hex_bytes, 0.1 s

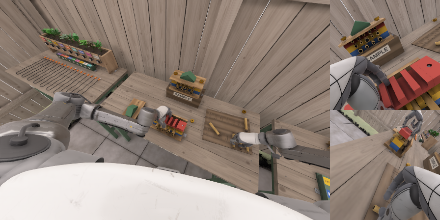R 465 727 212, 0 100 0, -93 0 37, 7, tips 17 34 122, 18 68 124, 7 47 80, -11 44 71. L 11 646 358, 16 99 1, -48 9 -87, 50, tips 13 -17 134, 26 -80 135, 7 -85 136, -11 -47 60. Base. Camera 771, 0 83 56, 100 0 0

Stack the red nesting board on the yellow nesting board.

800800800800800800EE5800800800800800800800800800800800800800800800800800800AAA800800800800800800800800800800800800800800800
